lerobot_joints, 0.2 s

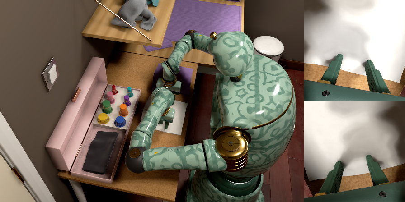R joints 76 47 -72 134 113 -118 33, 388 -155 17, 0 8 -100, 100 -2 0, 46. L joints 91 16 -89 117 111 -110 45, 390 -2 16, 1 -6 -100, -100 2 -1, 46. Torso joints 191. Base. Camera 275 775 1113, 13 -63 -76, -98 -22 2
{"right_j1.pos": 76.4, "right_j2.pos": 47.0, "right_j3.pos": -72.4, "right_j4.pos": 134.2, "right_j5.pos": 113.1, "right_j6.pos": -117.6, "right_j7.pos": 33.5, "right_grip.pos": 42, "left_j1.pos": 91.3, "left_j2.pos": 15.9, "left_j3.pos": -88.9, "left_j4.pos": 117.5, "left_j5.pos": 110.7, "left_j6.pos": -110.0, "left_j7.pos": 45.2, "left_grip.pos": 42, "t1.pos": 190.9, "forward.pos": 0.0, "left.pos": 0.0, "turn_left.pos": 0.0}

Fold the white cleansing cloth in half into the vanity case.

{"right_j1.pos": 76.0, "right_j2.pos": 47.0, "right_j3.pos": -72.4, "right_j4.pos": 134.2, "right_j5.pos": 112.6, "right_j6.pos": -117.4, "right_j7.pos": 33.2, "right_grip.pos": 42, "left_j1.pos": 91.0, "left_j2.pos": 15.9, "left_j3.pos": -89.0, "left_j4.pos": 117.2, "left_j5.pos": 110.3, "left_j6.pos": -109.9, "left_j7.pos": 44.9, "left_grip.pos": 42, "t1.pos": 190.7, "forward.pos": -0.2, "left.pos": 0.0, "turn_left.pos": 0.0}
